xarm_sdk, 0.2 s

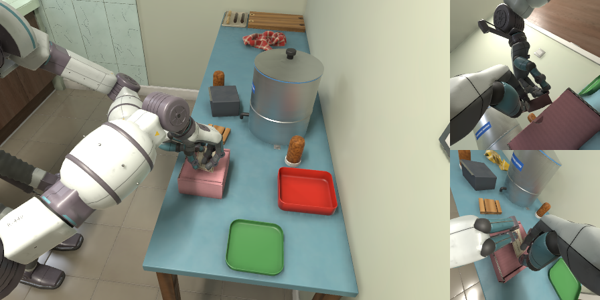R 800 -54 112, -7 -4 -100, 81 59 -8, 12, tips 22 42 153, 30 74 154, 6 75 154. L 781 7 114, 93 3 -37, -36 23 -90, 0, tips 20 -50 152, 28 -64 154, 6 -67 154. Base. Camera 915 -686 759, -6 73 -68, 99 11 4
right.set_servo_cartesian([799.9, -53.5, 111.9, -175.3, -0.4, 126.0])
right.set_gripper_position(85)
right.move_thumb(21.6, 42.1, 152.9)
right.move_index(30.1, 74.2, 154.4)
right.move_middle(5.9, 74.7, 154.1)
left.set_servo_cartesian([780.7, 7.4, 113.8, -112.1, 12.8, -93.3])
left.set_gripper_position(0)
left.move_thumb(20.2, -50.5, 152.1)
left.move_index(27.8, -64.4, 153.8)
left.move_middle(5.5, -67.1, 154.0)
base.move(0.0, 0.0, 0.0)

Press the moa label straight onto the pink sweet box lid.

right.set_servo_cartesian([797.4, -47.2, 106.0, -172.0, 0.0, 125.0])
right.set_gripper_position(90)
right.move_thumb(21.6, 40.9, 153.0)
right.move_index(30.1, 74.1, 154.4)
right.move_middle(5.8, 74.4, 154.2)
left.set_servo_cartesian([779.3, 6.4, 103.7, -112.1, 12.8, -93.5])
left.move_thumb(25.2, -71.5, 144.0)
left.move_index(28.6, -49.9, 148.0)
left.move_middle(6.2, -60.0, 150.3)
base.move(-0.1, 0.0, 0.0)
